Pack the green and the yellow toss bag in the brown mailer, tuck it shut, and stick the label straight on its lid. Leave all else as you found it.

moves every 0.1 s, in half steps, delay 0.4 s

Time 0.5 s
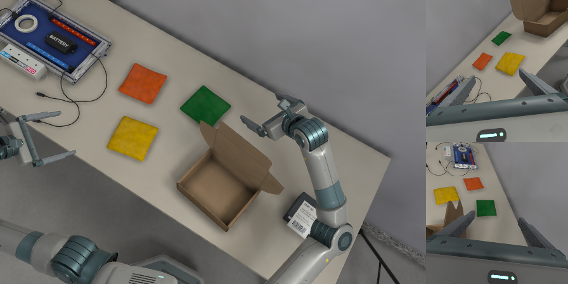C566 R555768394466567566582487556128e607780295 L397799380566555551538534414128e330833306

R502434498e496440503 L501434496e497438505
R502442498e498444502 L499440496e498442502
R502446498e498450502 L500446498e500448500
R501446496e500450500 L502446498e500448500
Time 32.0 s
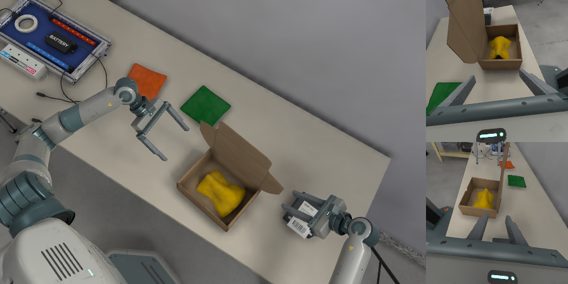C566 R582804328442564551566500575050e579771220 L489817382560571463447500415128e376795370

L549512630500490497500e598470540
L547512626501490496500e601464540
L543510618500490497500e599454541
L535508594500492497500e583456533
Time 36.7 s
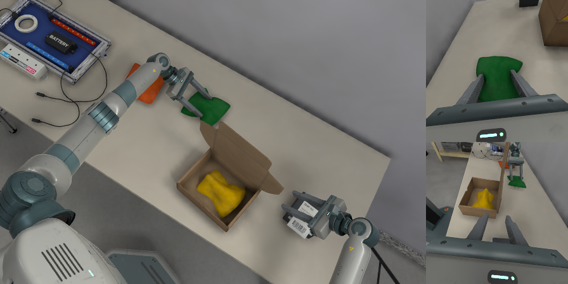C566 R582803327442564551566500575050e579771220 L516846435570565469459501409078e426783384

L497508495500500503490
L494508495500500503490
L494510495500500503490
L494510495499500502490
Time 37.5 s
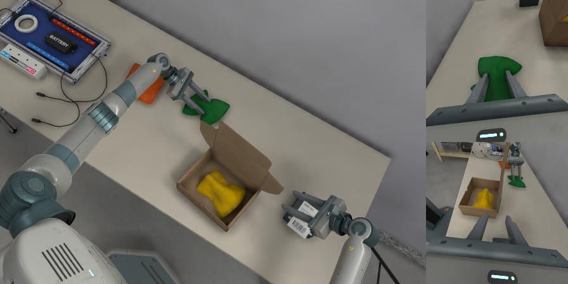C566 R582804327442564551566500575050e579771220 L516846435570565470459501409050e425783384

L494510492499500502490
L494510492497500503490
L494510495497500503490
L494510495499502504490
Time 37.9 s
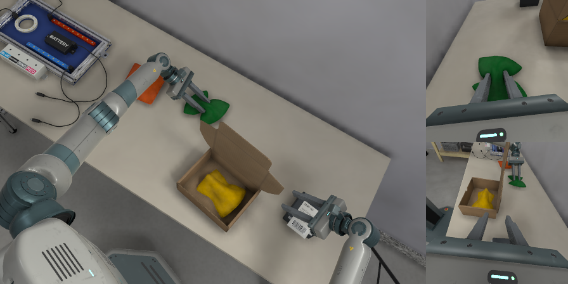C566 R582804327442564551566500575050e579771220 L516846435570565470459501409038e426783384

L494510495499502504490
L495510493499500504490
L495510493499500504490
L495510493500500503490
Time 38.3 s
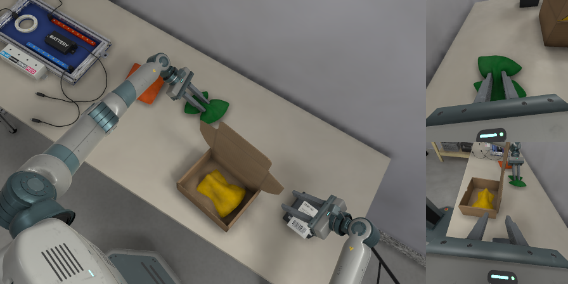C566 R582803327442564551566500575050e579771220 L516846435570565470460501409027e426783384

L495510493499500502491
L495510493499500502491
L494510495499500502492
L494510495500500503494
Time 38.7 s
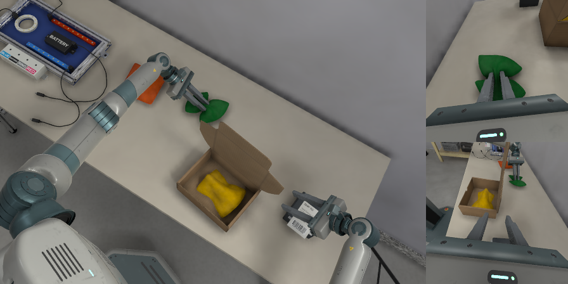C566 R582804327442564551566500575050e579771220 L516846435570565469459501409017e426782385

L494512495500500503495
L497512495500500503495
hold
hold
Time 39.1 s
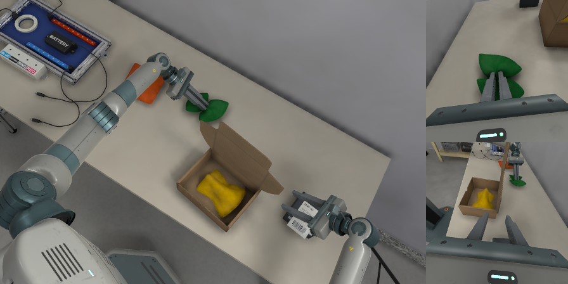C566 R582803327442564551566500575050e579771220 L516846435570564469459501409009e426783384

hold
hold
hold
hold
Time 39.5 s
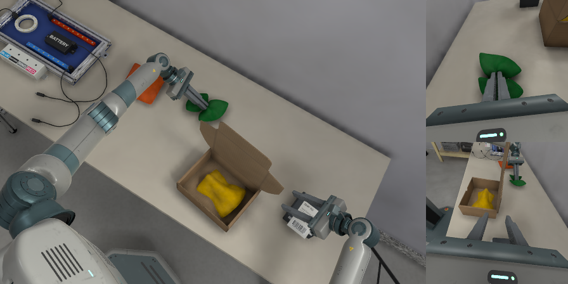C566 R582803327442564551566500575050e579771220 L516846435570565470460501409006e426783384

hold
L495512493
hold
hold
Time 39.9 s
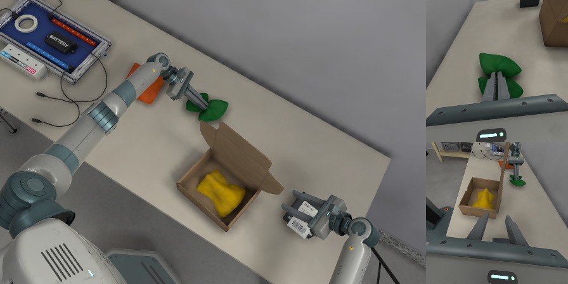C566 R582803327442564551566500575050e579771220 L516846435570565470460501408006e426783384

hold
L495512493499502504500
hold
hold
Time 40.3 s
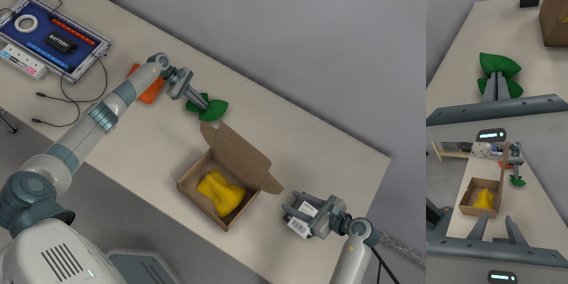C566 R582803327442564551566500575050e579771220 L516846435570565470460501408005e425783384

hold
hold
hold
hold
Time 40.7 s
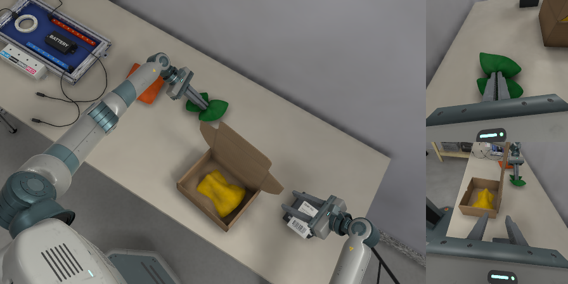C566 R582803327442564551566500575050e579771220 L516846435570565469459501409005e426782385

L497502495500500503490
L495488493
L492462493e487508499
L488438492
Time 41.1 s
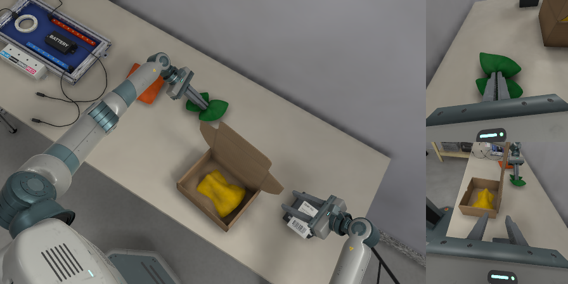C566 R582803327442564551566500575050e579771220 L516846435570565469459501409005e426782385

L468422488
L445420481
L410432469498502499500
L388444464
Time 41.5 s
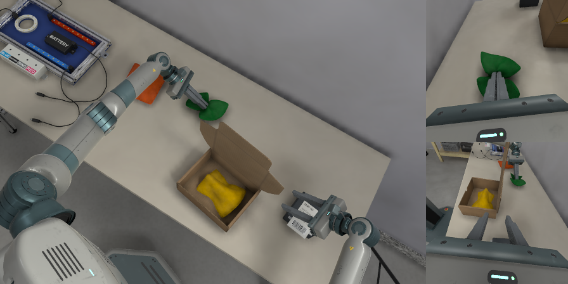C566 R582804328442564551566501575050e579771220 L516844435569566470459500409002e424784384

L373452461
L371456459498502499500e374508477
L373456453e379504474
L380458449
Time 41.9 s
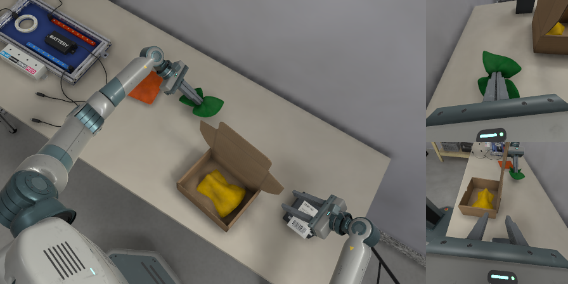C566 R582803328442564551566500575050e579771219 L505831431568567470459501409002e404787383

L392458441499502502500
L406458434
L424460423
L440462413e421498457
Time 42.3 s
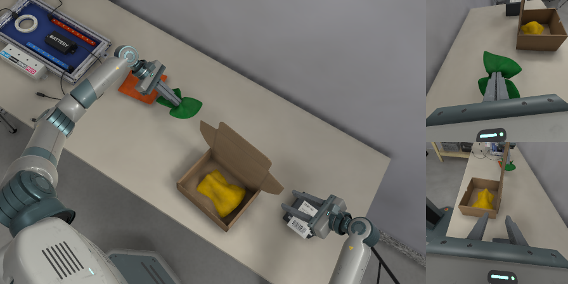C566 R582803328442564551566501575050e579771220 L486825426568567470459501409002e387789380

L456462401498502499500
L471462393
L488464380500502500500
L503464375
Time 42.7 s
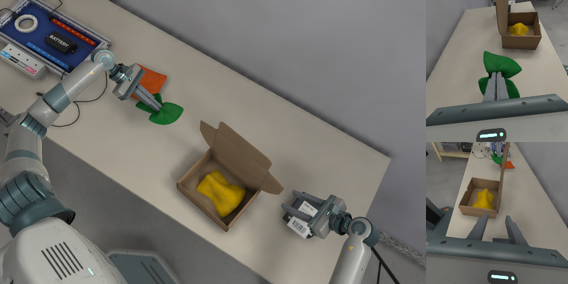C566 R582803328442564551566501575050e579771220 L469818415567567470459501409002e366787374

L518468373e482516466
L531470376497502500500e500522476
L546478383
L556482393
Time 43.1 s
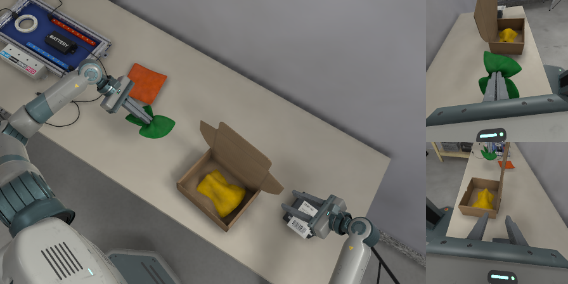C566 R582804328442564551566501575050e579771220 L463812398567568470458501409002e354787365

L568488403500502500500
L581492414
L594498423e596550509
L606502433e615554508
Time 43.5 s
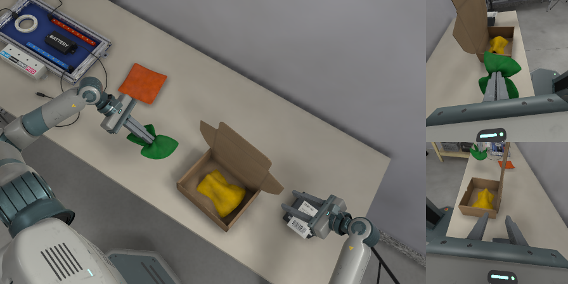C566 R582804328442564551566500575050e579771220 L469808374566568469458500409002e353791360

L617508442e631556502
L624512452500502500500e639550502
L629514456
L630514457
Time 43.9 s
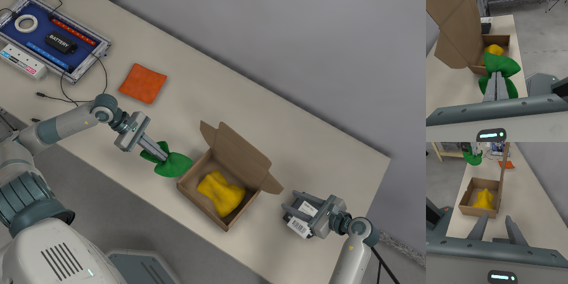C566 R582804328442564551566500575050e579771220 L484807360566569469457500410002e367799361

L627514457
L618514459
L593510467500500500500
L565506477
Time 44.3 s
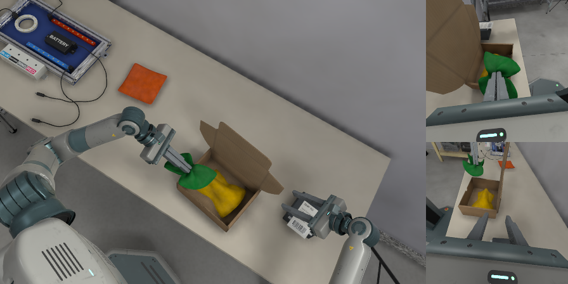C566 R582804328442564551566500575050e579771220 L505810352565569468456500410002e391806361

L532502488
hold
L500498500
hold
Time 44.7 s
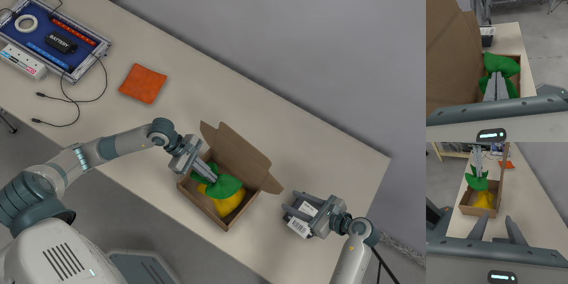C566 R582804328442564551566500575050e579771220 L524812345565569468456500410002e407809359

hold
hold
hold
L496496499
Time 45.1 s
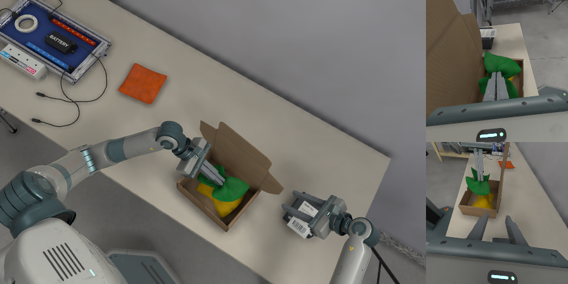C566 R582804327442564551566500575050e579771220 L528813344565569468456500410002e411809358

hold
hold
L497498500
hold
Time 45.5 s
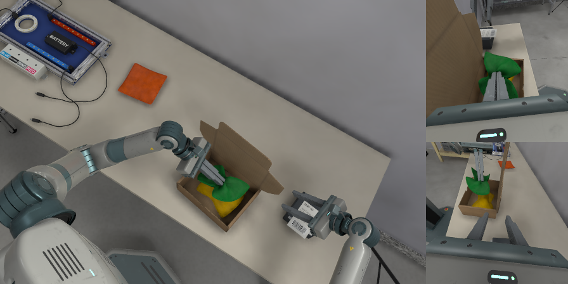C566 R582804327442564551566501575050e579771220 L528813344565569468456500410002e411809358

hold
hold
hold
hold
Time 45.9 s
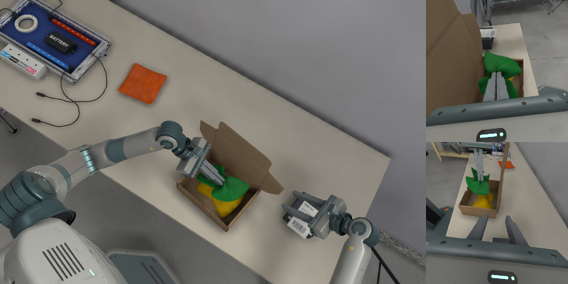C566 R582804327442564551566500575050e579771220 L528813344565569468456500410002e411809359

hold
hold
hold
hold
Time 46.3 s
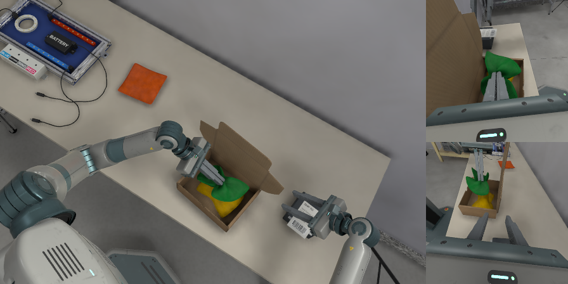C566 R582804327442564551566500575050e579771220 L528813344565569468456500410002e411809359

hold
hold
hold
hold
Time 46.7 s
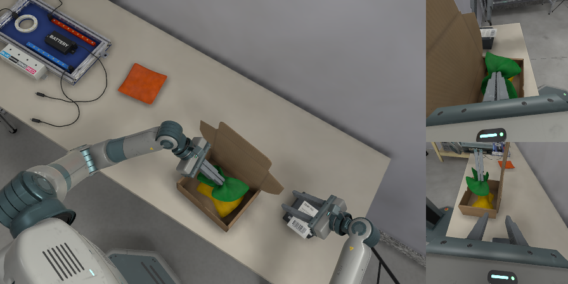C566 R582804327442564551566500575050e579771220 L528813344565569468456500410002e411809359

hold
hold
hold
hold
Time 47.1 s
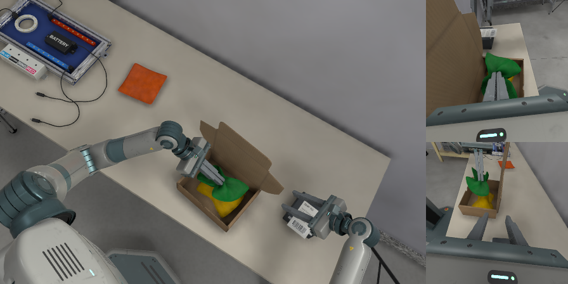C566 R582804327442564551566500575050e579771220 L528813344565569468456500410002e411809358

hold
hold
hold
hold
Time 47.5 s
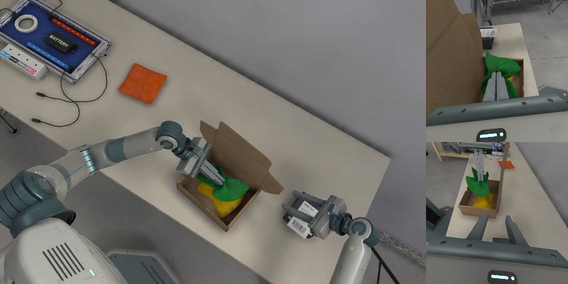C566 R582804327442564551566500575050e579771220 L528813344565569468456500410002e411809358

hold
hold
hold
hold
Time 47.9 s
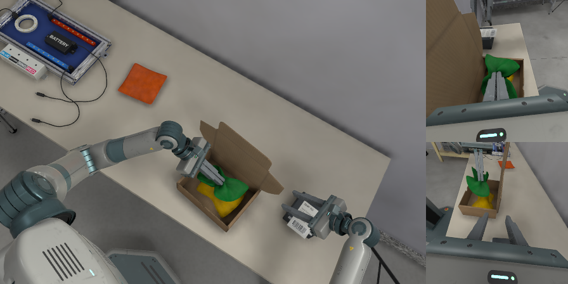C566 R582804327442564551566500575050e579771220 L528813344565569468456500410002e411809358

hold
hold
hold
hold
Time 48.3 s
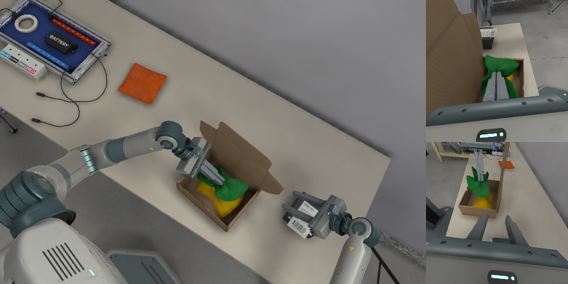C566 R582804327442564551566500575050e579771220 L528813344565569468456500410002e411809358

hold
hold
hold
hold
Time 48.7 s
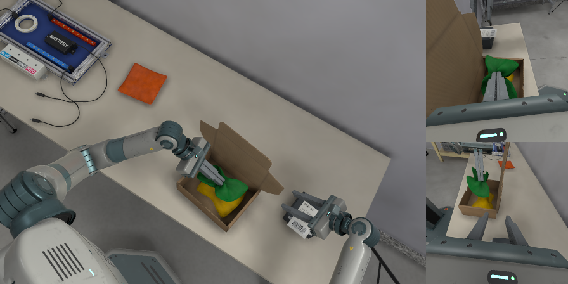C566 R582804327442564551566500575050e579771220 L528813344565569468456500410002e411809358

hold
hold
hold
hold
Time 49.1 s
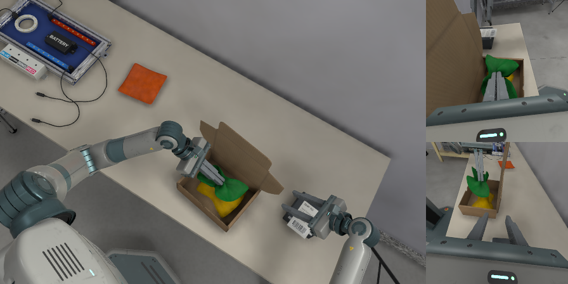C566 R582804327442564551566500575050e579771220 L528813344565569468456500410002e411809358

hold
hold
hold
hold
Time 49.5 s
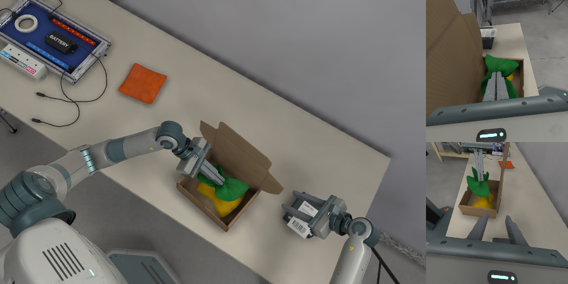C566 R582804327442564551566500575050e579771220 L528813344565569468456500410002e411809358

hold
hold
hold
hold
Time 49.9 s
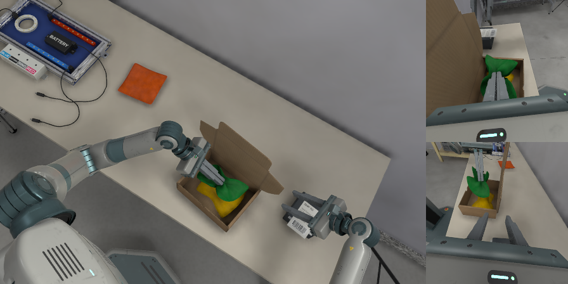C566 R582804327442564551566500575050e579771220 L528813344565569468456500410002e411809358

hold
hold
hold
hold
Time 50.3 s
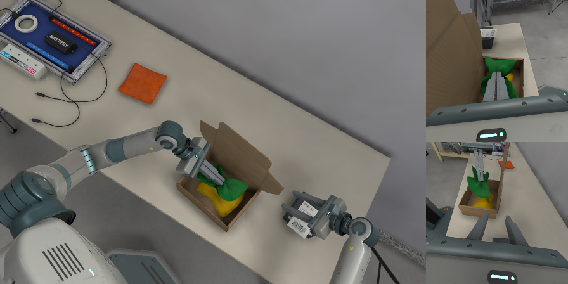C566 R582804327442564551566500575050e579771220 L528813344565569468456500410002e411809358

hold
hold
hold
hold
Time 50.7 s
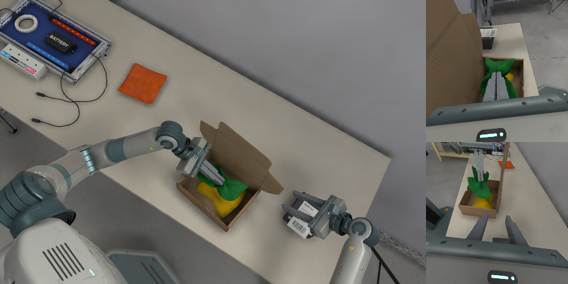C566 R582804327442564551566500575050e579771220 L528813344565569468456500410002e411809358

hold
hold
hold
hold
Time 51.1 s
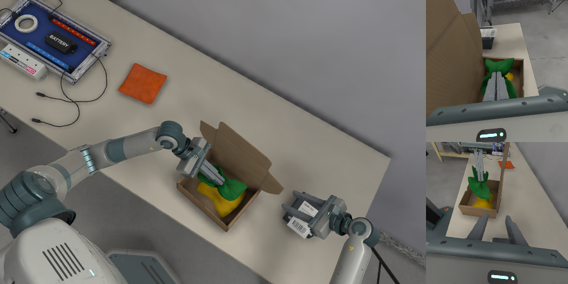C566 R582804327442564551566500575050e579771220 L528813344565569468456500410002e411809358

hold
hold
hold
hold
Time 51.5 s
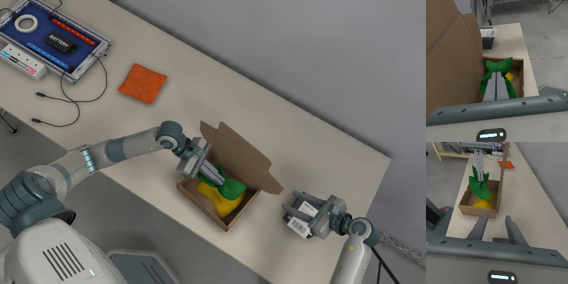C566 R582804327442564551566500575050e579771220 L528813344565569468456500410002e411809359

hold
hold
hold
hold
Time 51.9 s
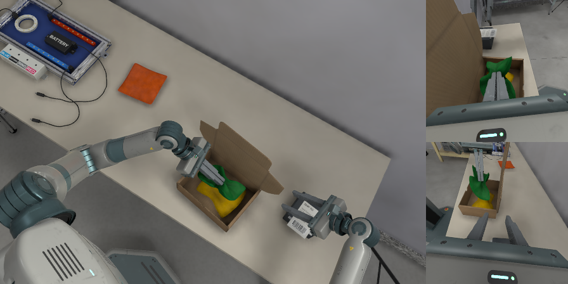C566 R582804327442564551566500575050e579771220 L528813344565569468456500410002e411809359

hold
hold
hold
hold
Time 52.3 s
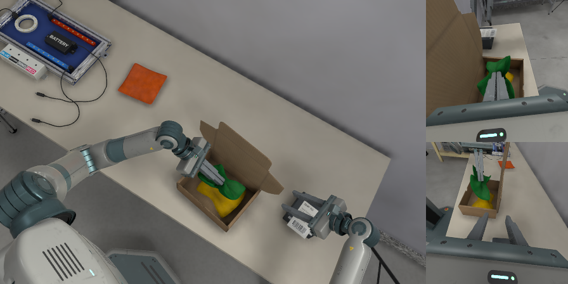C566 R582804327442564551566500575050e579771220 L528813344565569468456500410002e411809359

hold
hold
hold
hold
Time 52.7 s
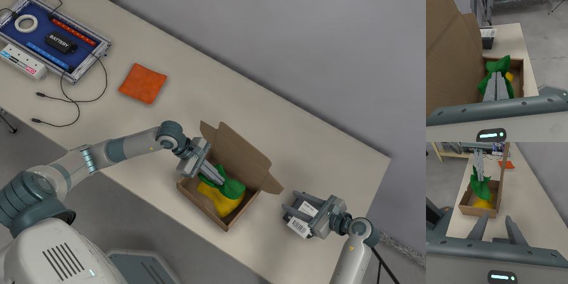C566 R582804327442564551566500575050e579771220 L528813344565569468456500410002e411809359

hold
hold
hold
L497508500502500501500e504504493
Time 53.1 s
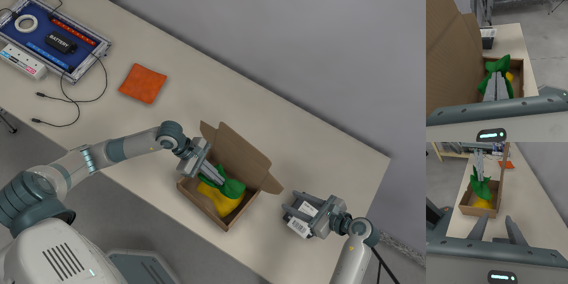C566 R582804327442564551566500575050e579771220 L528813344565569468456500410002e411809359

L499524502
L502550504503500505500
L505572507505500510500
L505582507506500511500
